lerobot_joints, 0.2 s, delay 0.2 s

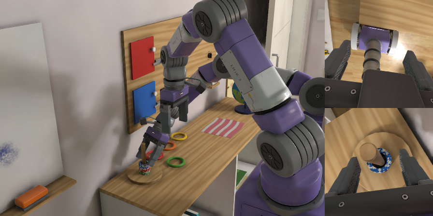R joints 5 73 -3 64 32 36 77, 618 -67 73, 20 55 -81, 94 -35 0, 68. L joints -29 34 -4 102 -19 54 38, 430 13 302, 0 0 -100, 0 -100 0, 94. Torso joints 388. Camera -126 910 782, 52 -77 -37, -83 -55 -2
{"right_j1.pos": 5.3, "right_j2.pos": 73.5, "right_j3.pos": -3.3, "right_j4.pos": 63.9, "right_j5.pos": 31.6, "right_j6.pos": 36.3, "right_j7.pos": 77.5, "right_grip.pos": 72, "left_j1.pos": -28.9, "left_j2.pos": 34.3, "left_j3.pos": -4.3, "left_j4.pos": 101.8, "left_j5.pos": -19.4, "left_j6.pos": 54.4, "left_j7.pos": 37.9, "left_grip.pos": 100, "t1.pos": 387.7}

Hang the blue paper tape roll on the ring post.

{"right_j1.pos": 9.5, "right_j2.pos": 58.7, "right_j3.pos": -0.9, "right_j4.pos": 82.6, "right_j5.pos": 30.7, "right_j6.pos": 33.4, "right_j7.pos": 72.6, "right_grip.pos": 72, "left_j1.pos": -28.9, "left_j2.pos": 34.3, "left_j3.pos": -4.4, "left_j4.pos": 101.9, "left_j5.pos": -19.4, "left_j6.pos": 54.3, "left_j7.pos": 37.9, "left_grip.pos": 100, "t1.pos": 388.2}
